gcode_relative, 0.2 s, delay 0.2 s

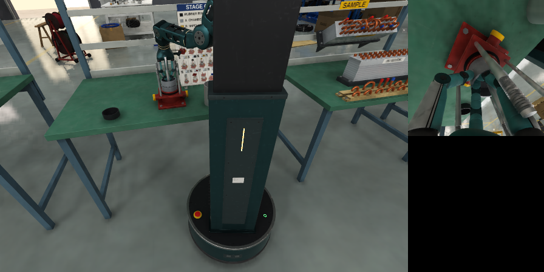R 342 348 901, -24 -4 -97, -94 -23 24, 0, tips 0 -13 150, 5 3 153, -5 3 153. Base. Camera -720 102 1328, 79 5 -62, 3 -100 -3

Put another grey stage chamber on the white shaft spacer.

G91 G1 X0.0 Y0.0 Z0.0 A0.0 B0.0 C0.0 S14.9
